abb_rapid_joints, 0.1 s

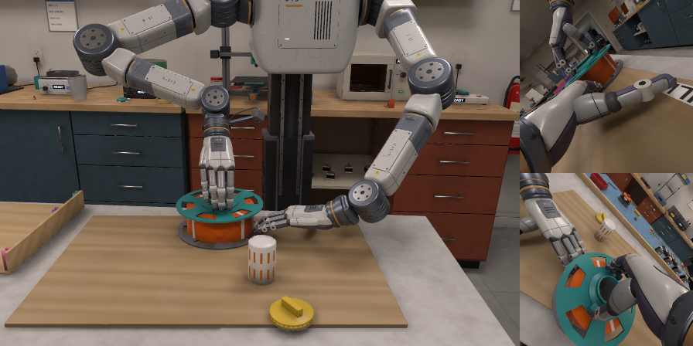R joints 40 67 -89 131 4 -64 88, 376 -234 893, 0 1 -100, 100 -1 0, 90, tips 12 -7 124, 21 98 126, 4 97 126, -10 98 121, -28 98 106. L joints 60 6 -119 51 -9 47 57, 427 -99 788, -15 -38 -91, 34 84 -41, 94, tips 120 -12 55, 21 -118 118, 3 -124 120, -13 -120 116, -34 -118 92. Torso joints 819. Base. Camera 1322 -275 1280, -94 12 -33, 12 99 1
T_ROB_R: MoveAbsJ [39.8,66.9,-88.7,131.3,4.4,-64.3,88.1], vmax, fine, tool0;
T_ROB_R: g_MoveTo 89.9;
T_ROB_R: Set_thumb [12.0,-7.3,123.7];
T_ROB_R: Set_index [20.8,97.8,125.5];
T_ROB_R: Set_middle [3.8,97.4,125.6];
T_ROB_R: Set_ring [-9.7,97.6,121.5];
T_ROB_R: Set_little [-27.8,98.2,105.6];
T_ROB_L: MoveAbsJ [59.9,5.6,-119.3,50.7,-8.8,46.6,56.8], vmax, fine, tool0;
T_ROB_L: g_MoveTo 93.8;
T_ROB_L: Set_thumb [120.0,-12.3,54.9];
T_ROB_L: Set_index [20.9,-118.3,118.3];
T_ROB_L: Set_middle [2.9,-123.8,120.5];
T_ROB_L: Set_ring [-13.5,-119.8,116.3];
T_ROB_L: Set_little [-34.5,-117.5,91.9];
Set_torso [819.1];
Set_base [0.0,0.0,0.0];

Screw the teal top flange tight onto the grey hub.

T_ROB_R: MoveAbsJ [40.0,65.0,-88.4,131.1,4.7,-70.1,93.1], vmax, fine, tool0;
T_ROB_R: g_MoveTo 75.6;
T_ROB_R: Set_thumb [17.0,-1.4,125.7];
T_ROB_R: Set_index [20.7,97.6,125.6];
T_ROB_R: Set_middle [3.6,97.9,125.6];
T_ROB_R: Set_ring [-14.1,97.5,120.7];
T_ROB_R: Set_little [-27.4,98.4,105.3];
T_ROB_L: MoveAbsJ [60.0,4.8,-120.7,50.2,-9.7,45.3,57.9], vmax, fine, tool0;
T_ROB_L: g_MoveTo 78.4;
T_ROB_L: Set_thumb [120.1,-12.2,55.0];
T_ROB_L: Set_index [22.0,-108.4,123.0];
T_ROB_L: Set_middle [2.9,-112.7,124.6];
T_ROB_L: Set_ring [-13.3,-118.9,116.3];
Set_base [0.0,-0.1,0.0];
